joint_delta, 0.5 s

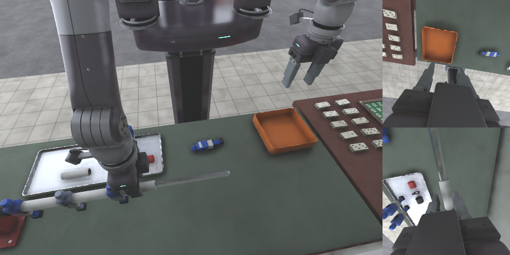R joints 6 46 28 67 0 38 -96, 532 -238 946, 0 0 -100, 100 1 0, 36. L joints 9 10 25 120 0 24 -9, 351 234 1054, 1 0 -100, 0 -100 0, 56. Torso joints 818. Base. Camera 733 -126 1390, -62 9 -78, 16 99 -2

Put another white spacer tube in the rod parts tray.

R500523503488500484500500 B500500500
